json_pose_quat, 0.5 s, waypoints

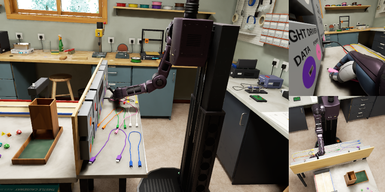R 455 -344 10, 60 -39 -70, -46 -88 9, 3, tips 17 28 105, 13 51 107, 6 36 63, -8 34 56, -18 33 50. Base. Camera 355 1063 611, -9 -92 -38, -100 8 6
{"arm": {"position": [0.455, -0.344, 0.010], "rotation": [0.134, 0.898, -0.202, 0.366], "gripper": 0.003, "thumb": [0.017, 0.028, 0.105], "index": [0.013, 0.051, 0.107], "middle": [0.006, 0.036, 0.063], "ring": [-0.008, 0.034, 0.056], "little": [-0.018, 0.033, 0.050]}, "base": [0.000, 0.000, 0.000]}

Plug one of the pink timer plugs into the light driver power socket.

{"arm": {"position": [0.440, -0.344, 0.043], "rotation": [0.056, 0.912, -0.158, 0.375], "gripper": 0.000, "thumb": [0.015, 0.044, 0.099], "index": [0.017, 0.029, 0.099], "middle": [0.006, 0.036, 0.058], "ring": [-0.008, 0.034, 0.052], "little": [-0.017, 0.033, 0.048]}}
